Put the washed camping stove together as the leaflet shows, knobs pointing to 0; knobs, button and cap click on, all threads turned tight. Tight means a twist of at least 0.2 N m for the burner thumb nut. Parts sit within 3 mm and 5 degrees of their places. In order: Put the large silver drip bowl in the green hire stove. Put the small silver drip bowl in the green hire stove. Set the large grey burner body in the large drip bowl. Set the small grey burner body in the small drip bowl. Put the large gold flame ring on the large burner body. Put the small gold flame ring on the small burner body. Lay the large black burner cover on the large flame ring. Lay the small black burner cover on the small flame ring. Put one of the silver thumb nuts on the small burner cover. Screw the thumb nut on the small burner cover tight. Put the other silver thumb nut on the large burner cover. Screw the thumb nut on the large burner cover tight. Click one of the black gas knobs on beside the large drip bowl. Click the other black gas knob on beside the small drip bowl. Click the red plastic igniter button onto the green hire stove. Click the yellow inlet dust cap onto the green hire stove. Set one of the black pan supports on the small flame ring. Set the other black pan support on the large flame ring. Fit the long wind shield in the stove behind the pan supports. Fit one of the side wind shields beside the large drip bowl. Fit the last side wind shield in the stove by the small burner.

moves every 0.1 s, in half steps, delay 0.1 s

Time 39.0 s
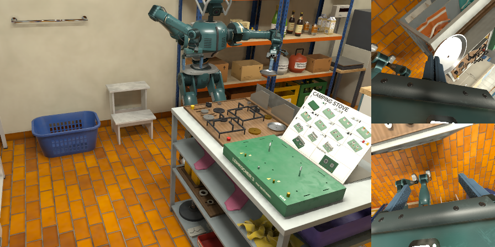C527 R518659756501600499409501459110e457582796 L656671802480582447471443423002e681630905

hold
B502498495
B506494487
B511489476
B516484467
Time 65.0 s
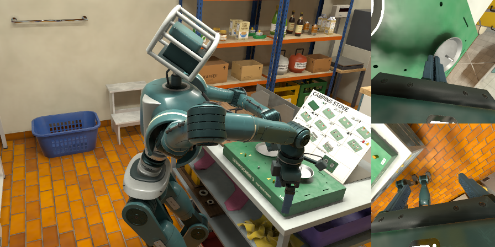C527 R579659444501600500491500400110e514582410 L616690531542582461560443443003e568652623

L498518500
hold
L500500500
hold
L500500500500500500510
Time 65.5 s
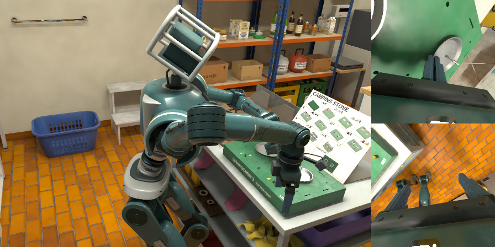C527 R579659444501600500491500400110e514582410 L616692531542582461560443444003e568653623

L500500500500500500509
hold
hold
L496500503
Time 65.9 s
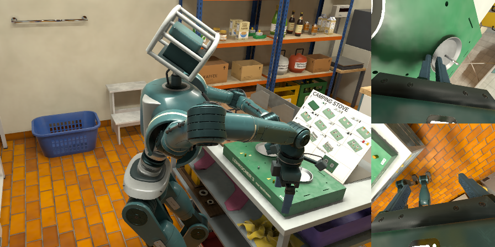C527 R579659444501600500491500400110e514582410 L616692531542582461560443444012e568653623

L489486508e498486513
L485466515
L485440515
L485430517
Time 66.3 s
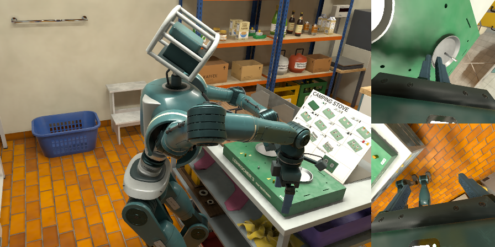C527 R579659444501600500491500400110e514582410 L613686533542582461560443444012e568649626

L477440541503504504500
L463464572507508505500
L453484595509508506500
L450496599512508508500e432470578
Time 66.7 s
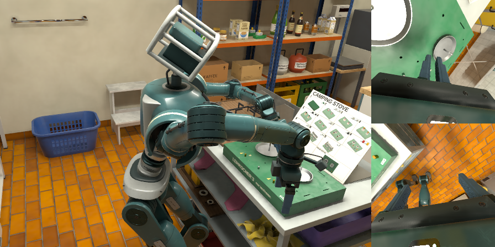C527 R579659444501600500491501400110e514582410 L606677546538585463559447439012e561643637

L450502601512510508500e423466574
L448502602512510508500
L449502604510510508500
L448502602510510508500
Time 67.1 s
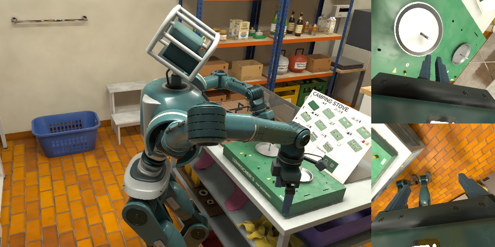C527 R579659444501600500491501400110e514582410 L596677568531589467557455431012e543637651

L448504602512508508500
L448502602512508508500
L449502604512510508500
L448502602512510508500
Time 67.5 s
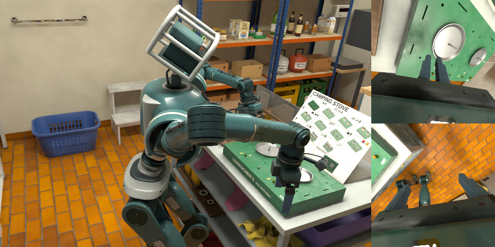C527 R579659444501600501491501400110e514582410 L585677589525593472554463425012e521629660

L450502601512510508500
L450502601512508508500
L449502604512508510500e409468495
L449502604512508510500e417474490
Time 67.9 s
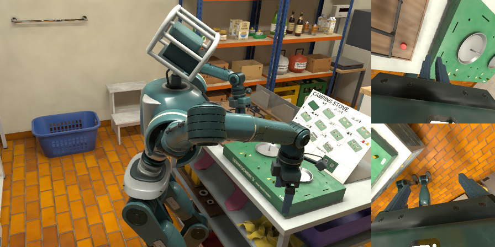C527 R579659444501600500491501400110e514582410 L574677610518596479551473419012e500620661

L451500603510510508500e420480487
L451500603512510508500
L449502604512510508500
L448504602512510508500
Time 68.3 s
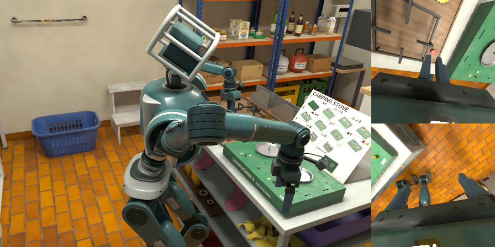C527 R579659444501600500491501400110e514582410 L564678632511598485547482413012e485616657

L450500601512508508500
L451500603512508508500
L449500604512510508500
L448504602512510508500e471492485
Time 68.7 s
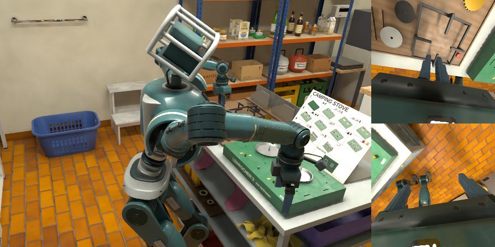C527 R579659444501600500491501400110e514582410 L553678653505600492541491409012e476612653

L452518599511508506500e480500490
L457536592509508506500e491500496
L465562570509506506500e500506502
L476580545507504503500e512512508
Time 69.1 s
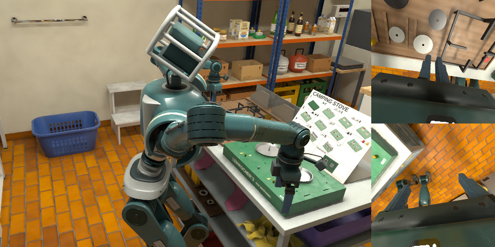C527 R579659444501600500491501400110e514582410 L544685672500600498537498407012e473612652

L490578522
L497562507
L500534500
hold
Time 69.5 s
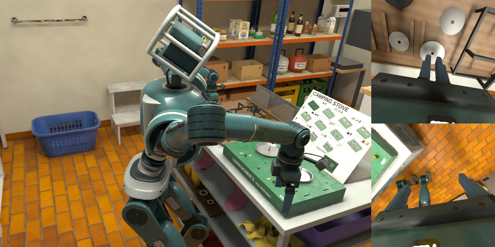C527 R579659444501600500491500400110e514582410 L543698675500600500536500407012e476614654

L500500500
hold
L500500500500500502540
L500500500500500502540
L500500500500500500540
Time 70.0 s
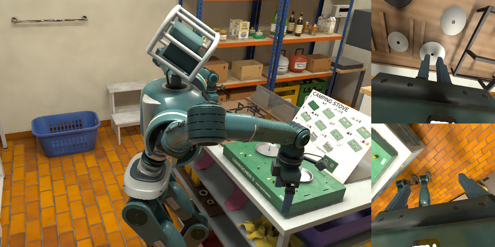C527 R579659444501600500491500400110e514582410 L542698675500600500536500407025e476614654

L500500500500500500540
L500500498500500500539
hold
hold
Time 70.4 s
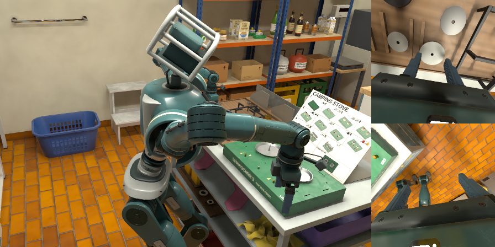C527 R579659444501600500491500400110e514582410 L542698674500600500536500407061e476614654

hold
hold
hold
L500502502
L501516504
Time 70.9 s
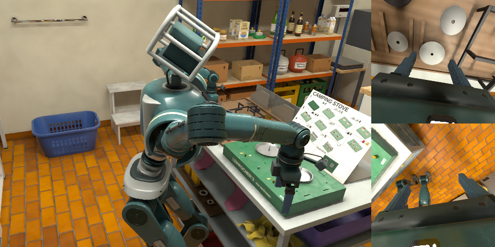C527 R579659444501600500491500400110e514582410 L542698675500600500536500407073e476614654

L501530506502502498500
L501536504
L500530502
L500518500
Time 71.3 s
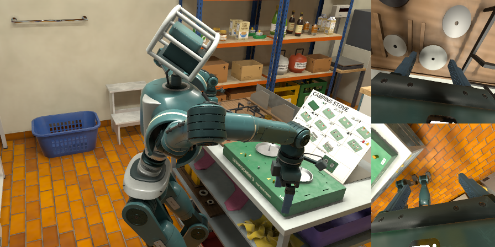C527 R579659444501600500491500400110e514582410 L543705675501600501535500406073e478615655

hold
hold
hold
L500500500500500500460
L500500500500500500460
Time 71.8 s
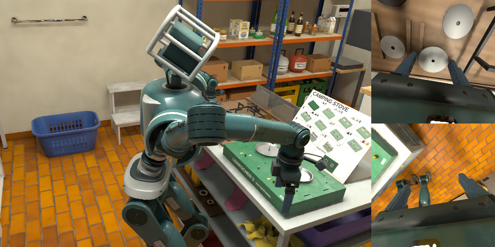C527 R579659444501600500491500400110e514582410 L543705675501600501535501406071e479615655

L500500500500500500460
L500500500500500500460
L500500500500500500490
L500500500500500500490
L500486500500500500490
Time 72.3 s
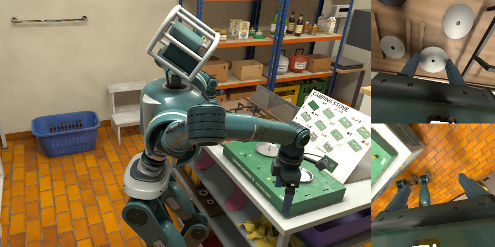C527 R579659444501600500491500400110e514582410 L543705675501600501535501406059e479615655

L500460500
L502430498
L506406491e475488487
L515398475e482490489
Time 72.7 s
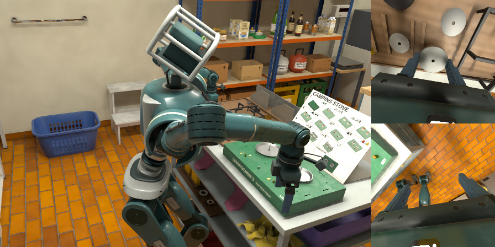C527 R579659444501600500491500400110e514582410 L543692675501600501535501406059e475613653

L528404456e493494495
L540426433e513494504
L551452415e529500513
L557474403
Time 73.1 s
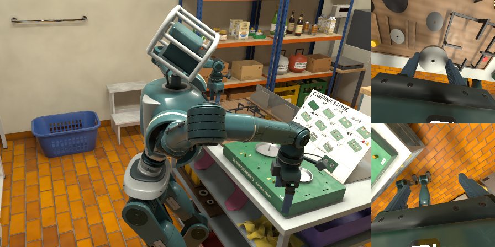C527 R579659444501600500491500400110e514582410 L550676662501600501535501406059e476612653

L558490401
L558498401498500500500
L560498401
L560498401
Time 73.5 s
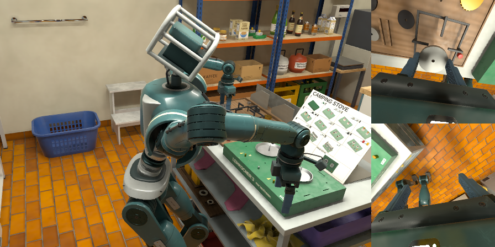C527 R579659444501600500491500400110e514582410 L563675641500600501535501406059e490615658

L558500401
L560498399
L560498401
L560498401
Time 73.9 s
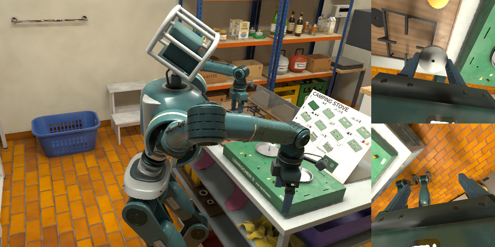C527 R579659444501600500491500400110e514582410 L575675620500600501535501406059e512624661

L558498401
L560498399e624550466
L560498399e621544452
L560498401e613536443
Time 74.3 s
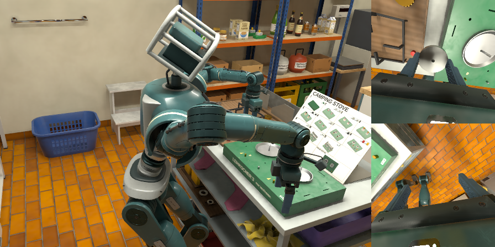C527 R579659444501600500491500400110e514582410 L588674599500600501535501406059e539635654

L558500401
L558498401e597514430
L557498403e586498428
L548504420e566496438
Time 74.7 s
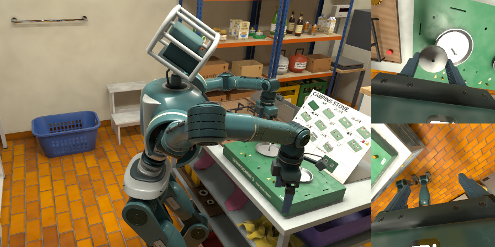C527 R579659444501600500491500400110e514582410 L600674579500600501535501406059e559639639

L534516443e542502455
L519520470e520508476
L508510488498500500500
L502502498
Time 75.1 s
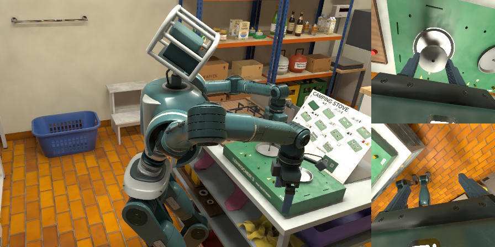C527 R579659444501600500491500400110e514582410 L604677571500600500535500406059e565640632

hold
hold
L500504500
L498506498
L498508498
